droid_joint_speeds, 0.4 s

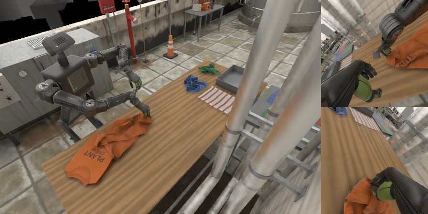R joints 75 -6 -93 60 48 -61 59, 562 131 82, -5 -3 -100, 95 30 -5, 0, tips 18 48 121, 23 60 126, 4 53 124, -13 51 122, -28 52 109. L joints 76 76 -74 133 62 -68 50, 411 254 222, -1 -1 -100, -98 20 0, 40, tips 15 -19 125, 21 -75 125, 4 -75 125, -12 -75 122, -27 -77 109. Torso joints 459. Base. Camera 1143 -717 1113, -33 65 -68, 90 42 -4

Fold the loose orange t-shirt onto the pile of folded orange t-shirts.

[0.00, -0.02, 0.00, -0.03, 0.00, 0.00, -0.01, 1.00, 0.000, 0.000, 0.000, 0.000, 0.000, 0.000, 0.000, 0.000, 0.000, 0.000, 0.000, 0.000, 0.000, 0.000, 0.000, -0.01, 0.01, 0.00, -0.01, 0.01, 0.02, -0.02, 0.58, 0.000, 0.000, 0.000, 0.000, 0.000, 0.000, 0.000, 0.000, 0.000, 0.000, 0.000, 0.000, 0.000, 0.000, 0.000, 0.000, 0.015, 0.069, -0.049]
